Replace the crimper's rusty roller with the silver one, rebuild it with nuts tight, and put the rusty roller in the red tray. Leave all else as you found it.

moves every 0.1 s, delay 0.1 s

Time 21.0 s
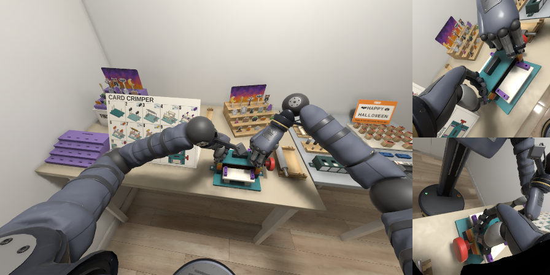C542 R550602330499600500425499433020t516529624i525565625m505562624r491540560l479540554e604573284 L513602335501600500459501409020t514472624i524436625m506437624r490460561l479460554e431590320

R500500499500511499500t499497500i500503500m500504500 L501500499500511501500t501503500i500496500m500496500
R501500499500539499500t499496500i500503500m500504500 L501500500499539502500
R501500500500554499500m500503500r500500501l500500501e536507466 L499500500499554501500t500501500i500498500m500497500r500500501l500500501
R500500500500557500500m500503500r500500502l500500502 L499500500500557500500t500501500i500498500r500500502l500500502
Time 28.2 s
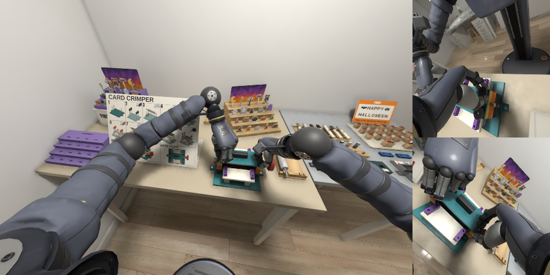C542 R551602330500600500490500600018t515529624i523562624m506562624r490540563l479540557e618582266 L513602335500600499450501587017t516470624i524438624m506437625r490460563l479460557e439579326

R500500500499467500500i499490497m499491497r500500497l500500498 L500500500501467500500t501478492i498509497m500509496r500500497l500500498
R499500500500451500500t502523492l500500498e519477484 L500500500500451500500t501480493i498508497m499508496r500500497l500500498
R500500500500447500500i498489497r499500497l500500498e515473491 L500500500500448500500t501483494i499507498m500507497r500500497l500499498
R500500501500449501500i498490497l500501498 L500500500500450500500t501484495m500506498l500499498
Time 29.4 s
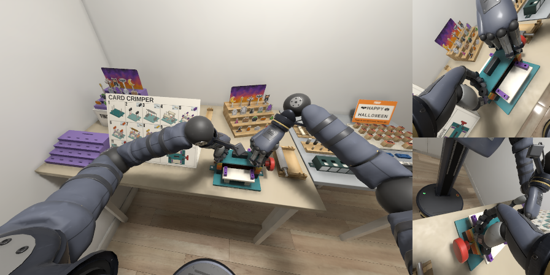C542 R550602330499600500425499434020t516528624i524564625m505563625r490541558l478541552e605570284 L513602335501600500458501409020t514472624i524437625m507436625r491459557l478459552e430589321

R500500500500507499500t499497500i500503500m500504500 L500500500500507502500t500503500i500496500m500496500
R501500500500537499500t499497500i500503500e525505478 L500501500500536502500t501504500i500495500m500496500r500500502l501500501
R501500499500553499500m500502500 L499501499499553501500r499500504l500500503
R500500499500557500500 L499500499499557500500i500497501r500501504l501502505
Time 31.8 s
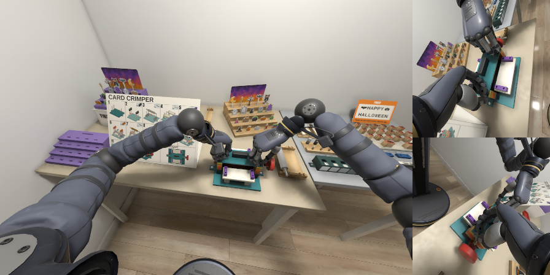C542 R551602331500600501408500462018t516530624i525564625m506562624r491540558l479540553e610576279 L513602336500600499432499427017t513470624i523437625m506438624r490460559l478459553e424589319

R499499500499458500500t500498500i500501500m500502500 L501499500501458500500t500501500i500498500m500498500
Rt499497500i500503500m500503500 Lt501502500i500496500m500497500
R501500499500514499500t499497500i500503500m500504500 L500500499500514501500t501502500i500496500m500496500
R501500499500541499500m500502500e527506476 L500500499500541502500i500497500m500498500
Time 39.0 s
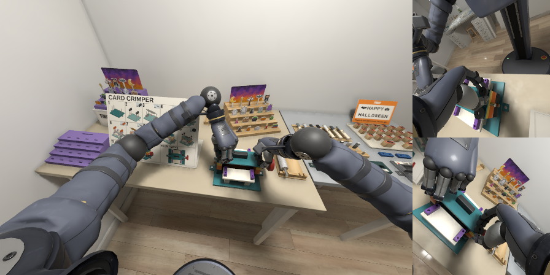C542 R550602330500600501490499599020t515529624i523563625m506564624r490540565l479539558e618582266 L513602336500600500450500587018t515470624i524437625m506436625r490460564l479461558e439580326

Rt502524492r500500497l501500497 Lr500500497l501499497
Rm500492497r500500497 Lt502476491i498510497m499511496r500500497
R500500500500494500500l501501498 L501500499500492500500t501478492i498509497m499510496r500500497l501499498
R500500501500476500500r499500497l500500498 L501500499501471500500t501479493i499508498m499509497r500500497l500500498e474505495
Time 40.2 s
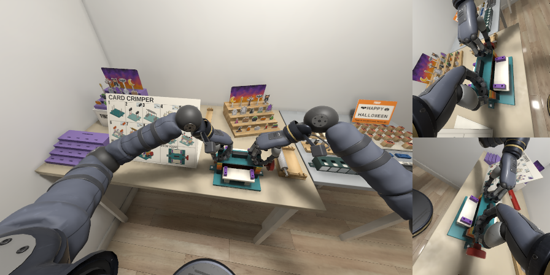C542 R550602330500600500400500510017t516530624i524562624m506563624r491541557l479541552e616579270 L513602335500600500418500442019t514471624i524437624m506436625r490458557l478459552e420587319

R500500501500456500500t499499500i500501500m500501500r500499500l500499501 L500500501500447500500t501500500i500499500m500499500r501501500l500501500
R500500500500472500500t499498500i500502500m500502500 L500500500500466500500t501501500i500497500m500498500r500501500
R500500500500493499500t499497500i500502500m500503500 L500500500500491501500t501503500i500496500m500497500
R500500500500518499500t499497500i500502500m500504500 L499500500500522502500t500503500i500496500m500496500
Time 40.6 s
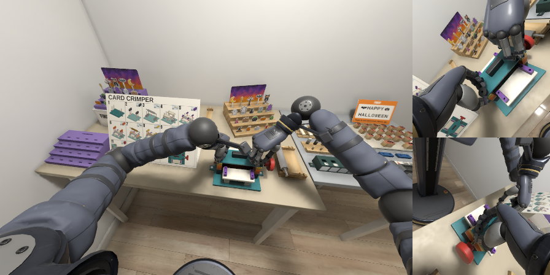C542 R550601330499600500405499470023t516527624i524565625m506565624r491540558l478540553e610578278 L513602335501600500455501411024t515473624i524435625m506434625r491459557l478460552e429589321

R500500500500538499500i500502500m500502500 L499501500500546501500t500503500i500498500
R501501499500545499500 L499500500500555500500i500498500r500500503l501501503
R500500499500545500500r500500501 L500500500499555500500r500500504
R500500499500545500500t499499500i500502500m500501501r500500502l500500502 L500500500499555500500i500498501r500501503
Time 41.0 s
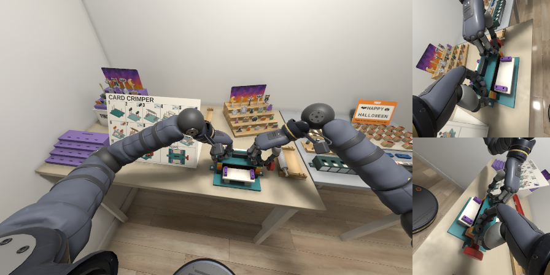C542 R551602331501600500405501531027t516525624i524566625m506567624r491540558l478540553e619580267 L514602335499600500406499465029t514476624i524432625m506431625r491459560l479460554e419587319

R501500500500545500500m500502501r500501505l500501504 L500500501500555499500r499500502l500499504
R500500500500546501500i500502501m500502501r500500504l500500504 L500499501500556499500m500499500r499500502l500500503
R499500500500547501500t500501501i500500501m500499501r499500506l501499505 L500499500499557500500t501497500i500503500m500502500r500500505l500501504
R500500500500547500500t500504500i500496500m500496500 L500500500500557500500t501495500i500506500m500504500
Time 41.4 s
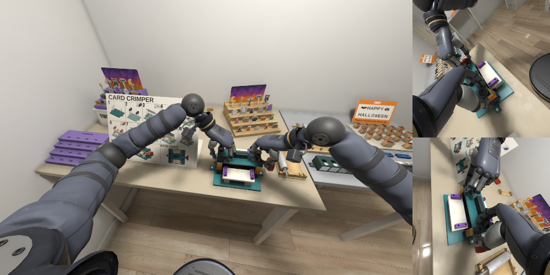C542 R550602330500600500446500584029t515525624i524569626m506569625r490540563l478539558e622580262 L513602335499600500412499547029t515475624i524431626m506431625r490460564l479461558e427584323

R500500500500546500500i500495500m500495500 L500500500500556499500t500495500
R500499500501532500500t500502500i500499500m500499500 L500500500500538499500t500499500i500501500m500501500e529487509
Rt501508498i499496499m500497499r500501499l500500499 Lt500495499i499502499m500501500r500500499
R500500500499487499500t502518495i499492497m500493497r500500497l500500497 L500500500501483501500t501486496i499506498m500505498r500500497l501499498e483497499
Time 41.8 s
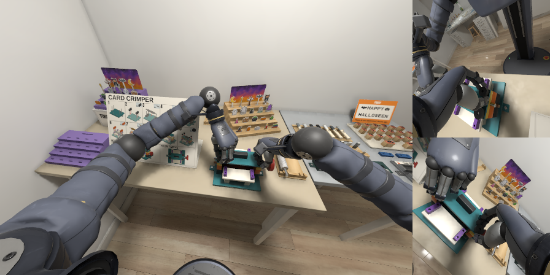C542 R550602330500600501489499599022t515528624i524565625m506565625r490540566l479539559e619581266 L513602335500600500449500586022t515472624i524435625m506434625r490460566l479461560e438580326

R499500500499465500500t503525491i498488496m500489495l501500497 L500500499500457501500t502478493i498511497m500510497
R500499500500454500500t502523492r500500497 L499499499500445500500t503476491i498512496m500510496r500500497l501500497e458512487
R500499501500452500500t501523492r500500497l501501497 L500499499500443499500t504476492i498512496r500500497l500500497
R500499501500453501500 L500499499500443499500t505477492
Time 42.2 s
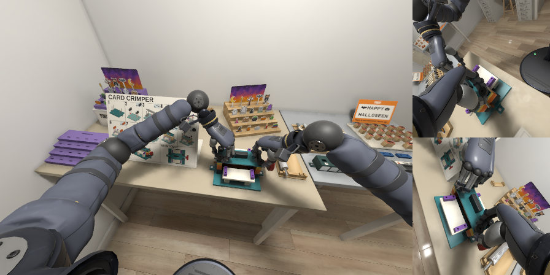C542 R551602330501600499434501575017t516530624i523562624m506562624r490540562l479539556e622579262 L513602336499600500405499530017t513469624i523437625m507438624r490460562l479461556e423582322

R500499500500454501500r500500497l500500498 L500499499500444499500t505479492m499507497r500500497l500500498e480507490
R500499500500455501500r500501497l500500498 L501499499501445500500t505481494i499509497m499506498l500499498
R500499501500455501500t501522492m499491497r500500498 L501499499501445500500t505484495i499508498m500505498l500500498
R500499501500454500500t500511497i499495499m500496499r500500499 L501499499501445500500t502492498i499504499m500502499l501500500
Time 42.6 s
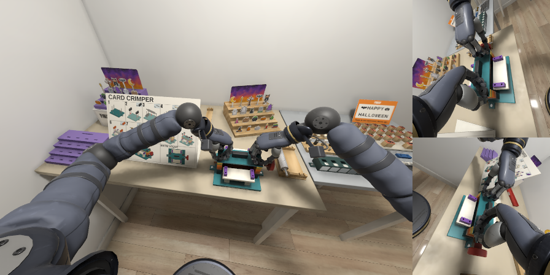C542 R551602330500600500401500517017t516531624i523563625m506563624r490540559l479540553e618579269 L513602335499600500414499449017t514469624i524437625m506438624r491460559l479460554e418584319

R499499500500453500500t500499500i500500499m501500500r500500502l500500501 L501499499500444499500t499500500i499500500m501500500r500500501l500500501
R499499500500465500500t500498500i500501500m501502500r500500502 L501499500501457499500t500501500i500499500m500499500
R500499500500484500500t499498500i500503500m500503500 L501499500501480500500t500502500i500497500m500498500l500500501
R500499499500509500500t499497500i500503500m500504500 L501499499500510501500t501503500i500496500m500496500
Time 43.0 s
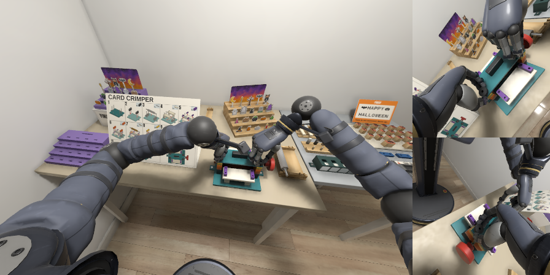C542 R550601330500600500405500468022t517528624i524565625m507565625r490540560l478540554e610577278 L513601335501600500456500410022t512472624i523435625m506436624r491460560l479460554e428585322

R500500499500531499500 L501500499500537501500
R501500500500543499500 L499500500500552500500
R500500500500546500500t499498500i500501500m500501500r500500502l500500502 L499499501500555499500t501502500i500499500m500499500r500500502l500500502
R500500499500545501500i500502500m500502500r500501503l500500503e519499475 L499499501500555499500t502502500i500499500m500499501r500500503l500501502
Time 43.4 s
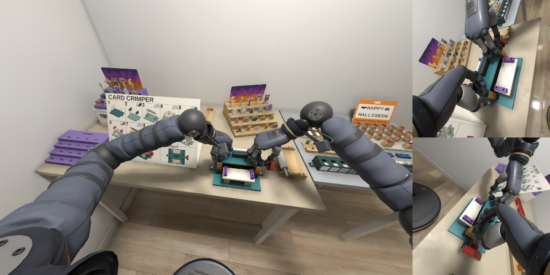C542 R551601331501600500403501524027t516525624i524567625m507568625r490540561l478540555e618579268 L513602335499600499410499457027t513475624i523432625m507432624r491460561l479460555e418584320

R500500499500545501500i500502501r500501503l500500503 L500499501500555499500i500498500m500498501r500500504l500501503e505499502
R500500500500546500500m500501501r500500503 L501500501500555499500r500500502l500500502
R500501500500546500500l500500502 L501500500500556499500r499500502
R500500500500547500500t499504500i500495500m500496500r500500502l501499502 L500500500500558500500t501495500i500504500m500505500r499500502l501500502
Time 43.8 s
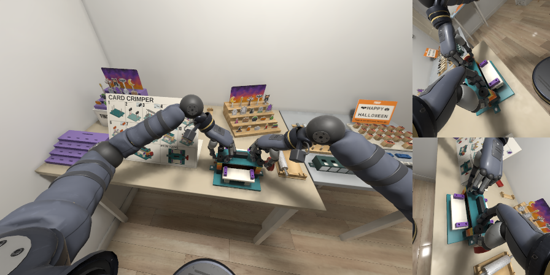C542 R551602330501600500441500580030t515524624i524569626m507569625r490540565l478540558e623578262 L513602335500600500408500538031t515476624i523430625m507431625r490460564l478461558e424583322

R500500500500548500500m500495500 L500500500500558500500
R500499501500539501500i500495500m500495500 L500499500500547499500i500505500m500505500r500500501
R499499501500520501500t500501500i500499500m499500500 L500499500500524500500t500499500i500501500m500501500
R499499500t501505499i500498499m499499499 Lt500492498i500503499m500504498r500500499l500500499
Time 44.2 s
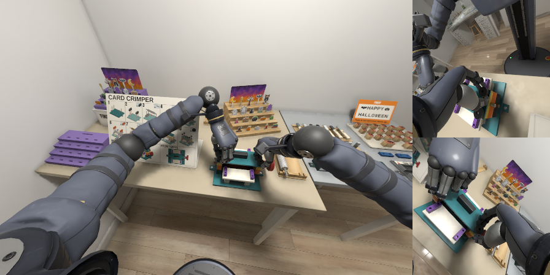C542 R550601330499600500490500599023t514527624i524564626m506564625r490540566l479539559e619579266 L513601335500600500450500586022t515472624i523435625m507436625r490460566l479461560e438579326

Rt502514496i499494498m500495497r500500497l500501498 Lt501482494i499508497m499508496r500500497l500500497
Rt503523493i498489497m500490496l501500497 Lt502476491i499511496m499511495l501500497
R500500500500489499500t503521493i499491497m500492497r500500497l501500497 L500500500500490500500t502478492r500500497
R500500500500467499500t503522492i499490497m499492497r500500497l501500498e514489486 L500500499500470500500t502478492m500510496r500500497l501499497
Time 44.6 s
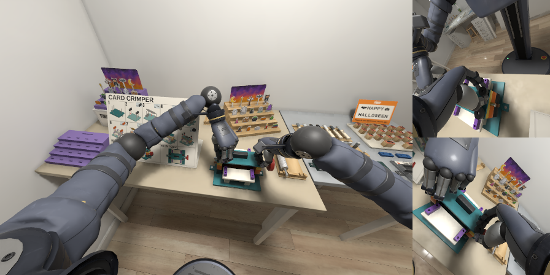C542 R550602330500600500484500599017t515530624i523562625m506562624r490540563l479539557e620579266 L513602335499600500445500583017t515469623i524437624m506438624r490460563l479461557e437580326

R499500500500451500500l500500498e520472483 L500500499500455500500t502480494i498509498m500509497
R500500500500449501500r500500497l500500498e515467490 L500500499500453500500t502484495i498507498m500506498r500500497l500500498
R501500500500452501500l500500498 L500500499500456499500t503481494i498508498m500508497r500499497l500500498
R500500501500452501500t502519493r500500497l500501498 L500500500500456499500t503480493l500500498
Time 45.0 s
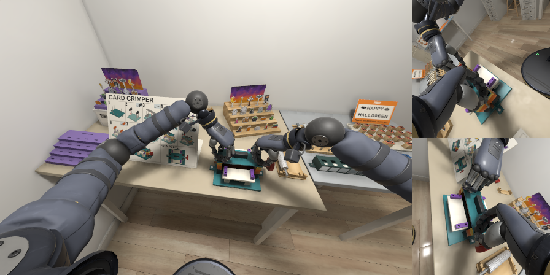C542 R551601330501600500422501563016t515531623i524562625m505562624r491540560l479539554e625569262 L513601335500600500405500531017t515469624i523437625m506438624r490460559l479461554e423583322

R500500501500451501500t501516495i498491497m501493498l500501498 L500500500500455500500i499509497r500499498l500499498
R500500500500449501500t501515495m501495498r499501498 L500500500500454500500r500499498
R500500500500446500500t501514496i498492497l500501499 L500500500500451500500
R500499500500446500500t501512497i498493498m500496498l500501499e469496536 L500499500500450500500t502482494r500499499l500499499
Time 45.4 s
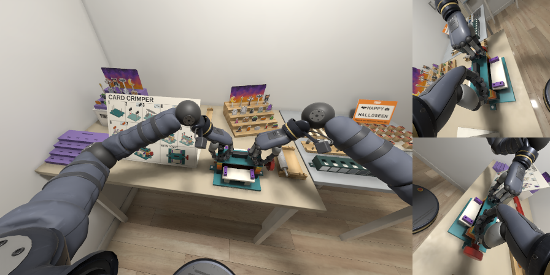C542 R551601330500600500400500491017t514531623i524563625m506563624r490541557l479540552e617571273 L513601335500600500408500462017t515469623i524437625m506438624r490459557l479460552e417583319

R500498500500448500500t501511497r500501499 L501498500500453500500
R500498500500456500500t502513496m500495498l500501499 L501498500501461500500
R500498500500472499500t502514496i499492497r500501499e481491518 L501497500501474500500i498508498r499499499
R500497500500486499500t502517494i498490496m500493497r500502499 L500497500500486501500
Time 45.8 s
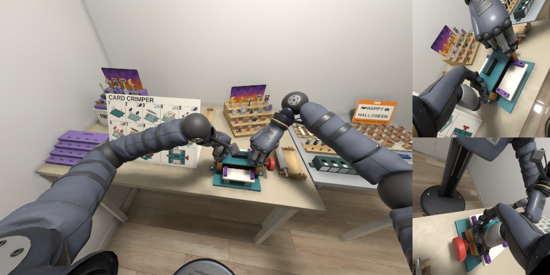C542 R550601330499600500425499434017t515530623i524563625m506563624r490542556l478542551e606568284 L513601335501600500443501418017t515469624i524437625m506438624r490458556l478459551e424584321

R500498499500494499500t501516495 L500498500500494501500
Rt501512496i499493497m500495498
Rt501513496i499493498 Lt501483495m500507497
hold
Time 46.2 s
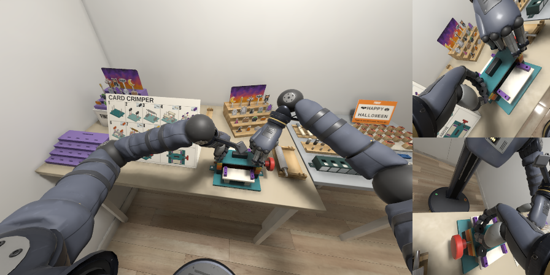C542 R550600330500600500428500430017t515530623i524563624m506563624r490543556l478542551e605567285 L513600335500600500447500415017t516469624i523436625m506438624r490457556l478459551e426583322

R500497500e502493500 L500496500t501484495i499508497
R500490500e502484502 L500488500t501485495
R504485499500502500500e506482498 L497484499500504500500m500506498
R510486496500509500500 L492487497499512500500t501483494m500507497
